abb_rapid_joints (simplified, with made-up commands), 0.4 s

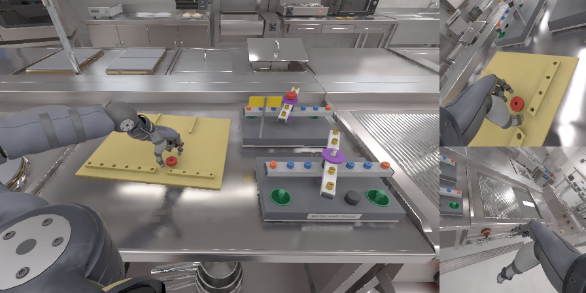R joints 127 69 -82 108 -88 97 -140, 458 -329 350, 0 0 -100, 100 0 0, 96, tips 15 -12 123, 21 106 124, 4 106 125, -13 107 122, -28 104 102. L joints 87 109 -96 118 77 -45 16, 390 507 37, 0 0 -100, -100 -5 0, 35, tips 15 -13 124, 15 -82 126, 6 -43 74, -9 -40 65, -21 -39 60. Torso joints 677. Base. Head 41 39. Camera 114 57 499, 58 51 -64, 66 -75 0
T_ROB_R: MoveAbsJ [127.0,68.6,-82.3,108.3,-87.5,97.4,-140.2], v10, fine, tool0;
T_ROB_R: g_MoveTo 96.0;
T_ROB_R: Set_thumb [14.9,-12.0,123.1];
T_ROB_R: Set_index [21.1,105.6,124.2];
T_ROB_R: Set_middle [3.9,106.3,125.3];
T_ROB_R: Set_ring [-12.6,106.7,121.6];
T_ROB_R: Set_little [-28.1,104.4,102.2];
T_ROB_L: MoveAbsJ [86.7,109.2,-96.2,117.7,77.1,-45.4,15.9], v10, fine, tool0;
T_ROB_L: g_MoveTo 35.3;
T_ROB_L: Set_thumb [14.7,-12.6,124.3];
T_ROB_L: Set_index [14.5,-82.4,125.7];
T_ROB_L: Set_middle [6.5,-43.5,73.9];
T_ROB_L: Set_ring [-9.5,-39.7,65.5];
T_ROB_L: Set_little [-21.3,-38.8,59.7];
Set_torso [677.2];
Set_base [0.0,0.0,0.0];
Set_head [41.4,39.5];

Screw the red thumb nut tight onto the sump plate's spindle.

T_ROB_L: MoveAbsJ [86.0,108.9,-97.2,117.5,76.1,-43.9,16.6], v30, fine, tool0;
T_ROB_L: g_MoveTo 27.3;
T_ROB_L: Set_thumb [14.5,-17.5,124.3];
T_ROB_L: Set_index [14.5,-74.4,125.7];
T_ROB_L: Set_middle [6.5,-43.5,74.1];
T_ROB_L: Set_ring [-9.5,-39.7,64.9];
T_ROB_L: Set_little [-20.7,-39.0,59.2];
